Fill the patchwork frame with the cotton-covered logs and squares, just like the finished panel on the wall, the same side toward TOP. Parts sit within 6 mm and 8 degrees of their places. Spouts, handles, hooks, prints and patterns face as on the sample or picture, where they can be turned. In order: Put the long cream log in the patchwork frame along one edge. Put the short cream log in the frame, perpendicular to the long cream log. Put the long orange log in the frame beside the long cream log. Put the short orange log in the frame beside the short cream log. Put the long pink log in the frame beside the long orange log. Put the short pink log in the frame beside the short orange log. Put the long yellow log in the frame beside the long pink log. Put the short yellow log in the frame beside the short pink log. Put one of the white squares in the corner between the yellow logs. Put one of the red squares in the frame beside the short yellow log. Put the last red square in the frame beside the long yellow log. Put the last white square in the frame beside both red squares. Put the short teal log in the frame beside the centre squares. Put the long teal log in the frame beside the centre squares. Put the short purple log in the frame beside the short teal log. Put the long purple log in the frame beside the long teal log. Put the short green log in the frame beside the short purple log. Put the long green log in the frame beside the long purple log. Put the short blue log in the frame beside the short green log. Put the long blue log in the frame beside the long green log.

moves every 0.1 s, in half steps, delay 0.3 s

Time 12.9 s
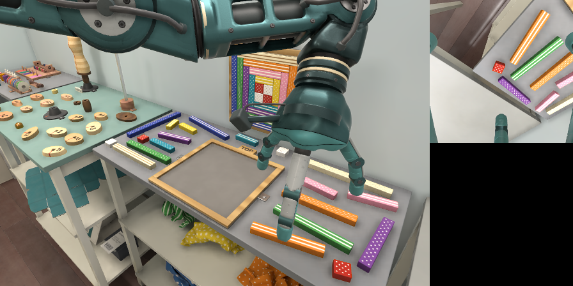C531 R530568327500600500547500588148t500416653i573542653m427542653e473505332

hold
R500500503t500506500i495497500m505497500
R500500506500498500500t500512500i490494500m510494500
R501502520501492498500t500511500i490494500m510494500
R502506537504484498500t500509500i491495500m509495500
R498510562507474498500t500506500i491495500m509495500
R496510587508464497500t500505500i491495500m509495500
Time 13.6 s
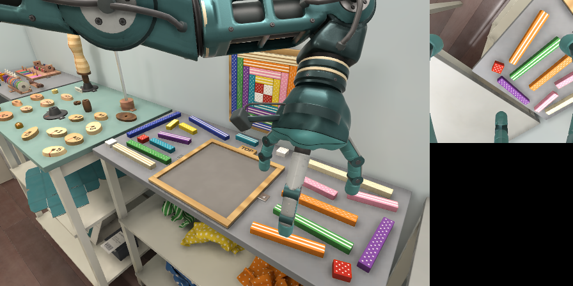C531 R530568328500600500546500589134t500424653i565538653m435538653e473505332

R488514607511456496500t500505500i491495500m509495500
R479514620511450496500t500507500i491495500m509495500
R468512624510446498500t500508500i491495500m509495500
R457510622510444498500t500508500i490494500m510494500
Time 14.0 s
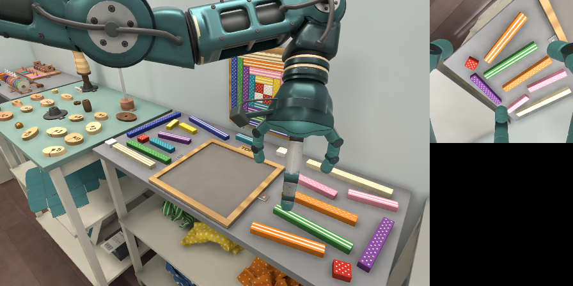C531 R529570343501600506525494597112t500433653i555532653m445532653e470511338

R446510615508444497500t500508500i490494500m510494500
R438508610507446498500t500508500i490494500m510494500
R429506602506446500500t500508500i490494500m510494500
R422506594506446500500t500508500i489494500m511494500
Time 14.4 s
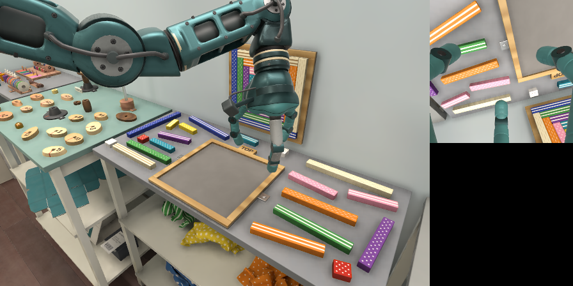C531 R522573369499599513486487598090t500442653i544525653m456525653e462521350

R415506585503446500500t500511500i489494500m511494500
R411504577503446500500t500512500i495497500m505497500
R405502568501446498500t500513500i496498500m504498500
R403502559501446498500t500506499i498499499m502499499
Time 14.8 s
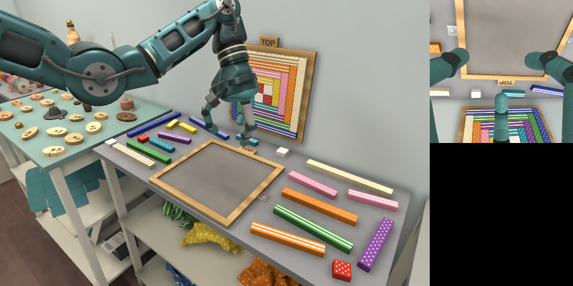C531 R506574390494599515448484584065t500452653i532519653m468519653e449531359

R398500549501446498500t500503499i493496498m507496498
R398500541498446499500t500503500i499499500m501499500
R397498532497446497500t500502500i498499500m502499500
R395498525498446496500t500506499i495497499m505497499
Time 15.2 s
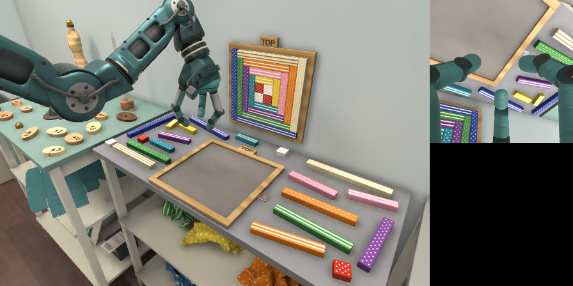C531 R485575404490599512419485556048t500465652i527515653m473516653e436541363

R398496516498448496500t500503500i502501500m498501500
R400494508498448496500
R404494500498448493500
R407492493497448492500
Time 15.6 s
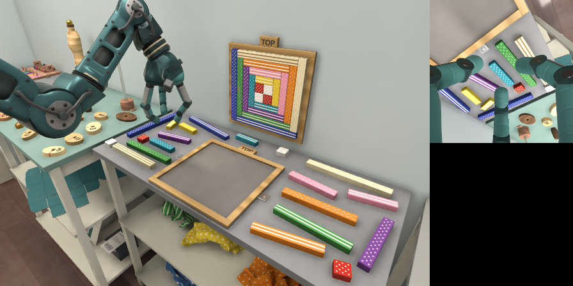C531 R462574410490599506403488520039t500469652i522513652m477513652e422549363

R416492487498450490500
R425492485499456492500
R444492485500464494500
R461492487498474496500
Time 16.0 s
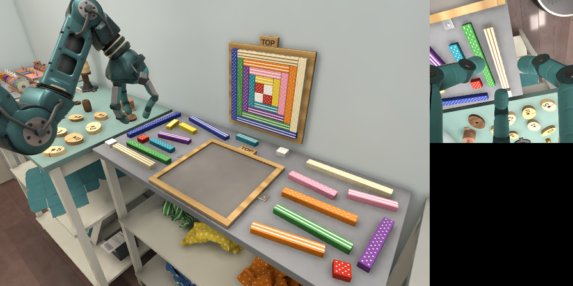C531 R442573409494600501402495482044t500470652i526515652m474515652e409556360

R477496493500484497500
R487500497498492499500
R496500499500496500500
hold
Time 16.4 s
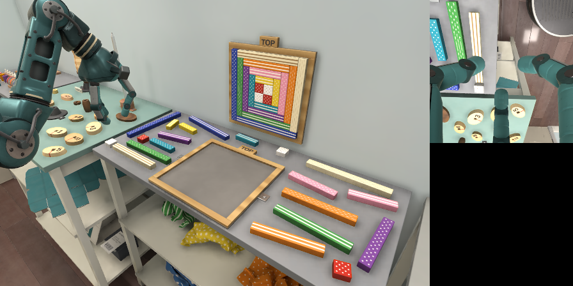C531 R431571406500600500409500459044t500470652i526515652m474515652e402560354

hold
B500500499
B503500493
B508500481
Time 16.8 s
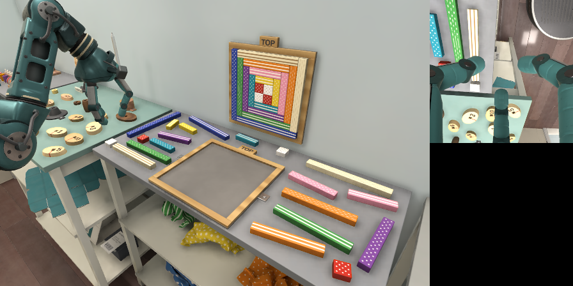C531 R430571406500600500410500456044t500470652i526515652m474515652e401560353

B513500468
B517499456
R504502501 B521499446
B525499437
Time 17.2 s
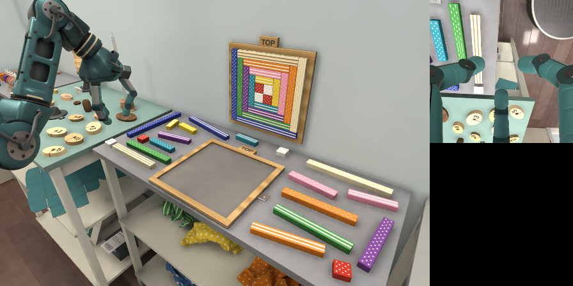C531 R434571406500600500409500459044t500470652i526515652m474515652e403560354

B528498431
R503500500 B529498425
B530498423
B531498423
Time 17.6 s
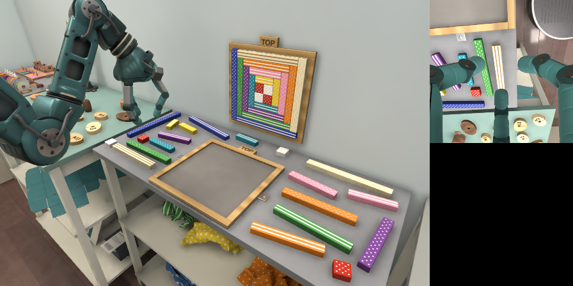C531 R456571404500600500403500475044t500470652i526515652m474515652e415560358

B531498423
B529498428
B526498434
B523498441
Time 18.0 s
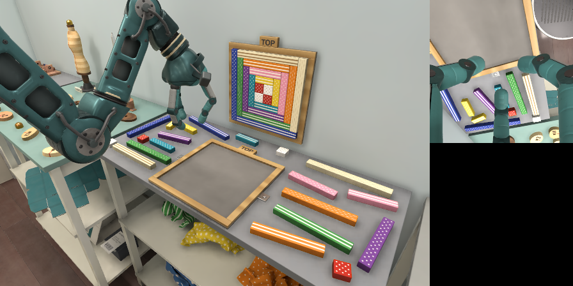C531 R486571395500600500400500498044t500470652i526515652m474515652e435560359

B520499451
B516499462
B511499474
R497498503 B505499485
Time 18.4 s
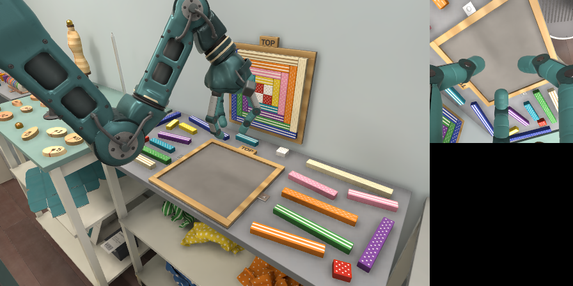C531 R508571382500600500402500517044t500470652i526515652m474515652e452560357

hold
R494498500
hold
hold
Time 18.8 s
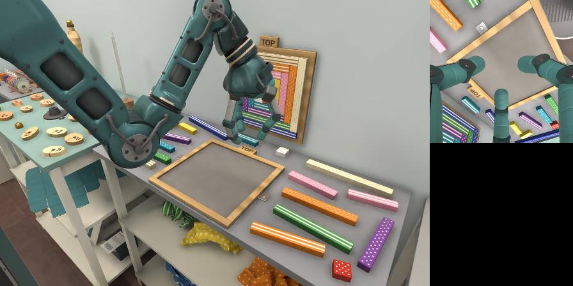C531 R515571377500600500403500524044t500470652i526515652m474515652e459560355

hold
R509502502 B500500500
R517500507
R545500518501498498500
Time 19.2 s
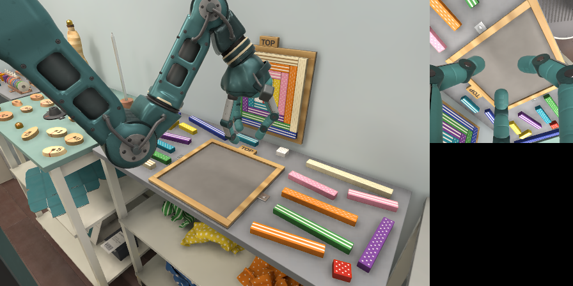C531 R514571377500600500403500524044t500470652i526515652m474515652e459560355

R574504528
R599506536503498497500
R613506544504498495500
R618506545504498495500
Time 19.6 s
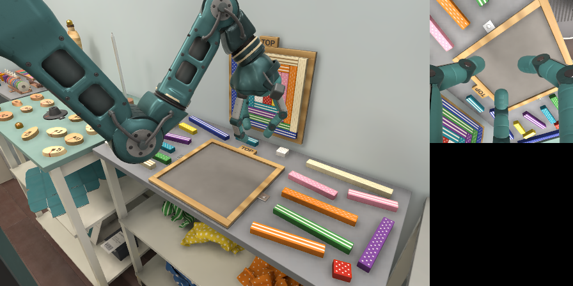C531 R521571380500600501403500523044t500470652i526515652m474515652e461559356

R618506545504498495500
R618506545504496495500
R615504542504496495500
R603504540504498495500
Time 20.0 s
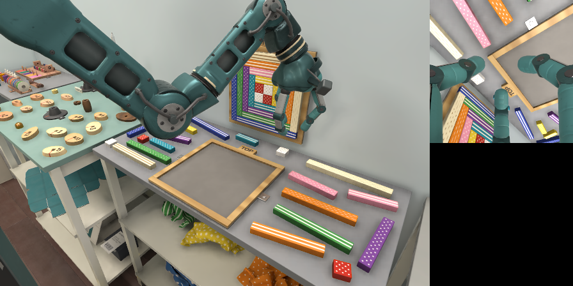C531 R545573389502600502402501522044t500470652i526515652m474515652e475550362

R590504534
R574504528502498494500
R555500522
R535500515
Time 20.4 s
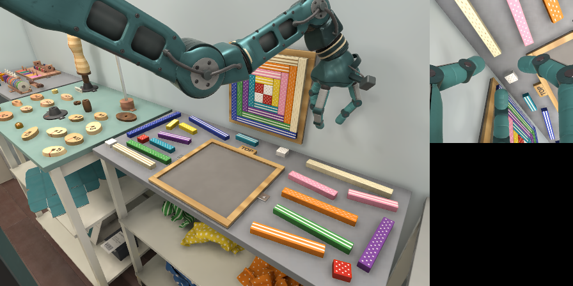C531 R567574398503600504402502520044t500470652i526515652m474515652e490533368

R517500507
R506502502501500498500
R500500500
hold
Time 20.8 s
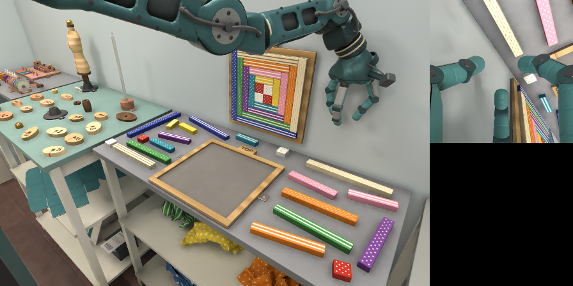C531 R578574402504600505402503519044t500470652i526515652m474515652e499516372

hold
hold
R502502501
R500512500e500510500
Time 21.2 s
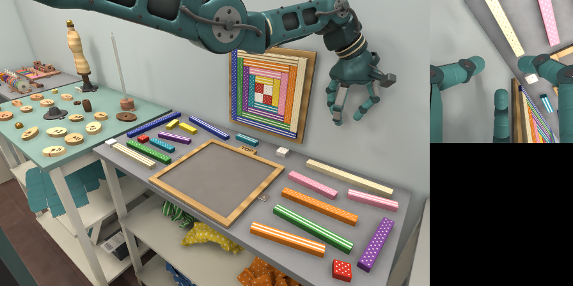C531 R578574402505600506402504519044t500470652i526515652m474515652e499515372

R500524500e500528500
R500540500e500542500
R502548501e500544500
R500558500e500544500
R500552500e500542500
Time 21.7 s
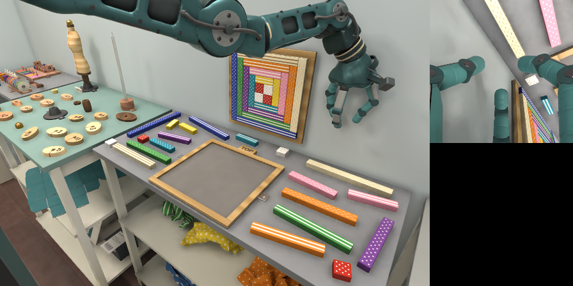C531 R578577402505600506402504519044t500470652i526515652m474515652e499518372

R500542500e500544500
R500540500e500544500
R500544500e500544500
R500544500e500544500
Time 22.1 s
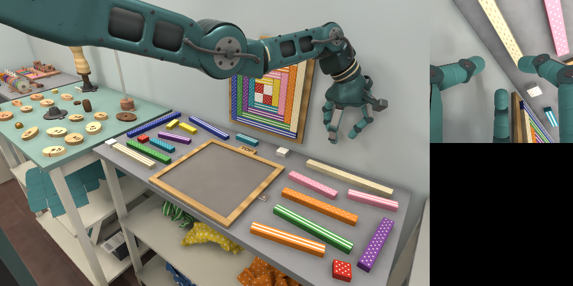C531 R578589402505600506402504519044t500470652i526515652m474515652e499527372

R500542500e500544500
R500542500e500542500
R500540500e500542500
R500534500e500542500
